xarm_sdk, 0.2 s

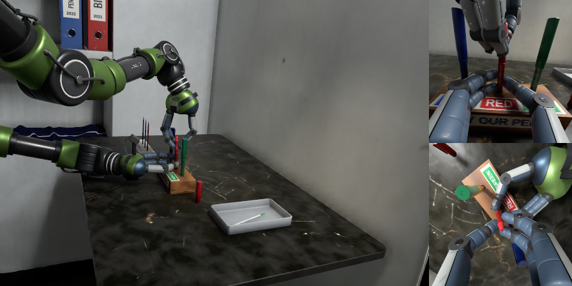R 567 206 871, -6 -2 -100, -91 41 5, 0, tips 0 -9 146, 12 10 147, -12 4 145. L 559 198 814, 100 9 0, 9 -100 -1, 4, tips 0 11 145, 12 -11 147, -12 -11 146. Base. Camera 347 -709 1161, 33 90 -29, 95 -31 9
right.set_servo_cartesian([567.4, 205.7, 871.2, 177.3, -2.3, -114.0])
right.set_gripper_position(0)
right.move_thumb(0.0, -8.8, 145.5)
right.move_index(11.5, 10.4, 146.9)
right.move_middle(-11.5, 3.9, 145.0)
left.set_servo_cartesian([559.5, 197.8, 814.2, -71.9, -89.3, -103.2])
left.set_gripper_position(28)
left.move_thumb(0.0, 10.6, 145.2)
left.move_index(11.5, -10.9, 146.7)
left.move_middle(-11.5, -10.5, 146.0)
base.move(0.0, 0.0, 0.0)

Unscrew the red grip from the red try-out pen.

right.set_servo_cartesian([565.6, 205.9, 871.3, 177.2, -2.4, -102.0])
right.move_thumb(0.0, -3.1, 143.3)
right.move_index(11.5, 3.7, 144.6)
right.move_middle(-11.5, 3.7, 145.1)
left.set_servo_cartesian([559.0, 197.6, 809.4, -81.6, -89.9, -93.5])
left.set_gripper_position(0)
left.move_thumb(0.0, -0.6, 140.3)
left.move_index(11.5, -0.8, 142.7)
left.move_middle(-11.5, 1.5, 141.0)
base.move(0.0, -0.1, 0.0)
